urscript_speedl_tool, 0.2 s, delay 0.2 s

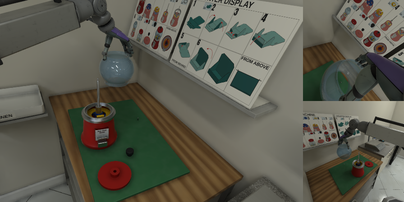R -122 286 839, 0 100 0, 69 0 72, 93, tips 15 -11 121, 21 109 116, 4 109 121, -13 107 118, -29 101 98. Base. Camera 646, 6 51 86, 99 -12 0

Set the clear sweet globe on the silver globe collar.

speedl(in_tool([-0.056, -0.133, -0.180, 0.02, -0.01, -0.10]), a=5)
rq_move(7)
set_thumb([-0.013, -0.005, -0.003])
set_index([0.000, 0.000, 0.000])
set_middle([0.000, 0.000, 0.000])
set_ring([0.000, 0.000, 0.000])
set_little([0.000, 0.000, 0.000])
set_base([0.000, 0.000, 0.00])
